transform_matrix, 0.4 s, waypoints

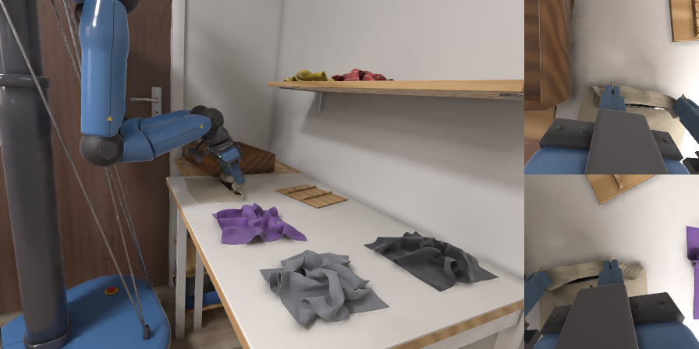R 454 -185 52, 47 -7 -88, -14 -99 0, 2. L 475 -51 51, 48 -8 -88, -15 -99 1, 3. Base. Camera -46 -1047 336, 55 80 -25, 83 -54 8
right matrix: 0.868 -0.144 0.475 0.454 -0.128 -0.990 -0.066 -0.185 0.479 -0.003 -0.878 0.052; gripper: 0.002
left matrix: 0.867 -0.150 0.475 0.475 -0.128 -0.989 -0.079 -0.051 0.482 0.008 -0.876 0.051; gripper: 0.003
base: 0.000 0.000 0.000

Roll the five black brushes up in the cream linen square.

right matrix: 0.792 -0.143 0.594 0.429 -0.120 -0.990 -0.079 -0.182 0.599 -0.009 -0.801 0.039; gripper: 0.000
left matrix: 0.795 -0.150 0.588 0.450 -0.117 -0.989 -0.094 -0.047 0.595 0.006 -0.804 0.039; gripper: 0.001
